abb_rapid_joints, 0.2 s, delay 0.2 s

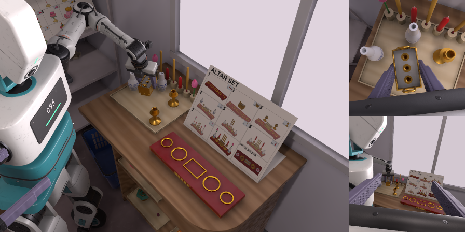R joints 2 48 72 132 -34 89 -8, 221 -259 481, 37 93 -7, 93 -38 -4, 128. L joints 72 97 -82 128 67 -89 116, 309 496 114, 5 34 -94, 99 -15 0, 56. Torso joints 396. Camera 629 -614 1089, -12 68 -72, 98 18 0
T_ROB_R: MoveAbsJ [1.8,47.6,72.3,131.9,-34.2,88.9,-7.6], vmax, fine, tool0;
T_ROB_R: g_MoveTo 128.0;
T_ROB_L: MoveAbsJ [72.0,96.5,-82.3,128.5,67.1,-89.3,115.6], vmax, fine, tool0;
T_ROB_L: g_MoveTo 55.7;
Set_torso [395.8];

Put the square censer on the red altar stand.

T_ROB_R: MoveAbsJ [1.8,47.5,72.3,131.9,-34.1,89.0,-7.6], vmax, fine, tool0;
T_ROB_L: MoveAbsJ [75.0,89.4,-76.7,131.0,69.7,-94.6,105.7], vmax, fine, tool0;
T_ROB_L: g_MoveTo 49.7;
